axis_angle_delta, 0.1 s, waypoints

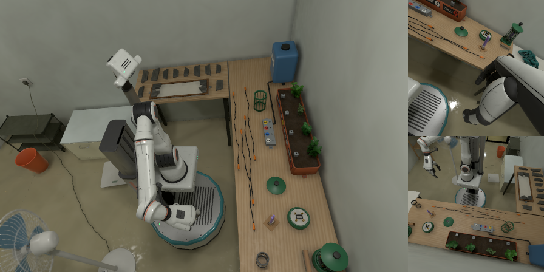R 204 -299 216, -19 18 -97, 98 3 -18, 52, tips 22 15 177, 22 115 178, 9 62 105, -14 57 94, -30 56 85. Base. Camera 503 -638 1402, -18 55 -81, 98 10 -14

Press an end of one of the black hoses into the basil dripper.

position: 1.4 3.0 -0.3; rotation: 0.46 0.74 0.48 2.6; gripper: 4.4; thumb: 0.0 0.6 -0.2; index: 0.0 -0.7 -0.8; middle: 0.0 0.0 0.0; ring: -0.1 0.0 0.2; little: 0.0 0.0 0.1
base: 0.0 0.0 0.0
